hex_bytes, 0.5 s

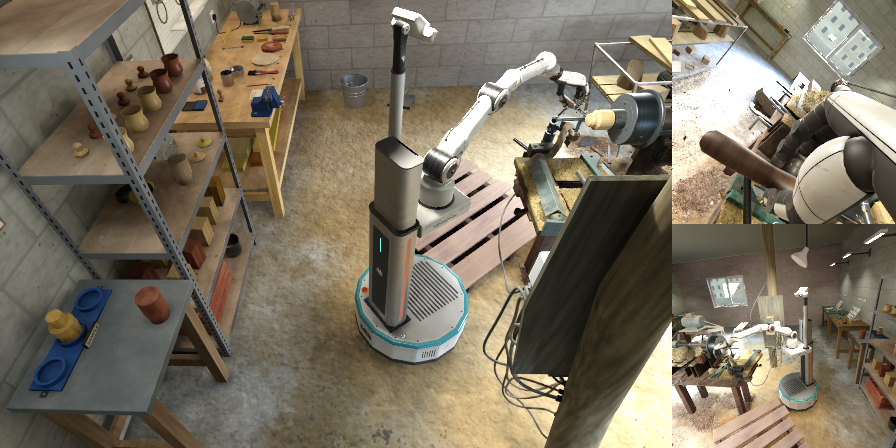R 1107 1114 1844, 30 95 -7, 95 -29 7, 26, tips 21 39 177, 30 86 178, 6 86 177, -18 82 172, -39 84 155. Base. Camera 1387, -4 72 69, 100 5 0

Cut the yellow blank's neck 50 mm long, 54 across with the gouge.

800800800800800800EAC800800800800800800800800800800800800800800800800800800
